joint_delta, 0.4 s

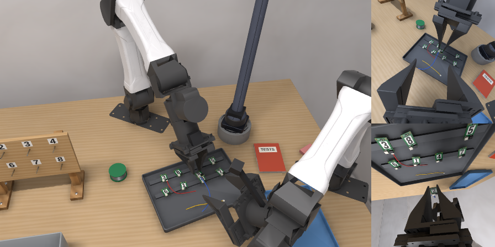R joints 55 -12 128 28 88 3, 236 -30 87, 31 51 -81, -81 58 6, 17. L joints 17 12 114 57 34 86, 298 52 135, -27 -78 -56, -94 33 -1, 75. Camera 732 169 795, -64 -29 -71, -41 91 0

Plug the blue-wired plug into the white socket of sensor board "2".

R553539433636575649490
